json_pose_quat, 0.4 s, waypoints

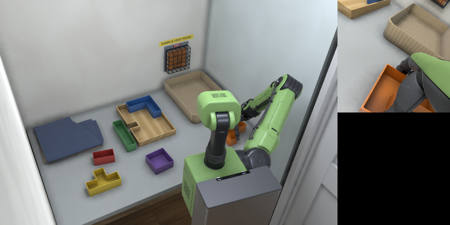R 506 -333 39, -16 6 -99, 96 26 -13, 96, tips 15 -10 124, 21 102 125, 4 101 125, -13 101 122. Base. Camera -640 404 1305, 72 -25 -65, -31 -95 2
{"arm": {"position": [0.506, -0.333, 0.039], "rotation": [0.080, -0.608, -0.789, 0.024], "gripper": 0.096, "thumb": [0.015, -0.010, 0.124], "index": [0.021, 0.102, 0.125], "middle": [0.004, 0.101, 0.125], "ring": [-0.013, 0.101, 0.122]}, "base": [0.000, 0.000, 0.000]}

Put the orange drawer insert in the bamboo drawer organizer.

{"arm": {"position": [0.509, -0.333, 0.087], "rotation": [0.125, -0.590, -0.797, -0.031], "gripper": 0.082, "thumb": [0.016, 0.039, 0.125], "index": [0.020, 0.078, 0.129], "middle": [0.004, 0.082, 0.124], "ring": [-0.012, 0.093, 0.122]}}
